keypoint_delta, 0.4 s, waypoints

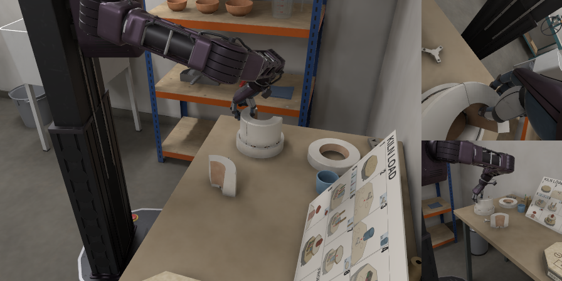R 100 610 1043, 21 97 14, -95 17 27, 25, tips 16 25 106, 21 64 105, 3 62 104, -8 33 56, -17 33 50. Base. Camera 712, -1 56 83, 100 2 0

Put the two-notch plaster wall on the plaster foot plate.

R501501500537494489462508511t498477498i500518500m501519501r500500500l500500500 B500500500
